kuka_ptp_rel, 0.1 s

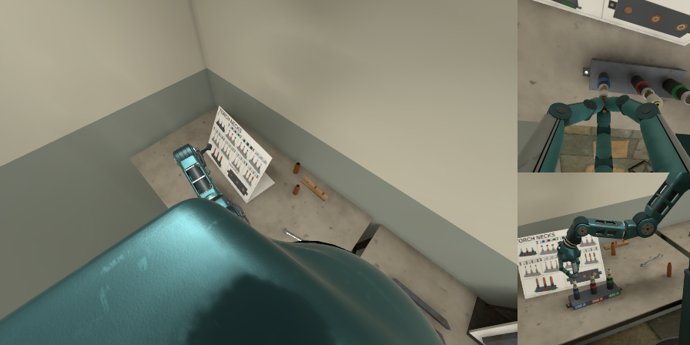R joints -85 33 73 -8 -68 -166, 142 541 163, -2 -1 -100, -31 -95 2, 2, tips 0 -9 152, 9 5 152, -7 4 152. Torso joints 837. Base. Camera 74 53 867, 34 40 -85, 76 -65 0

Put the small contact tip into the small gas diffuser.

PTP_REL {A1 0.05, A2 0.09, A3 -0.43, A4 0.01, A5 0.34, A6 0.00}
GRIP(0.0)
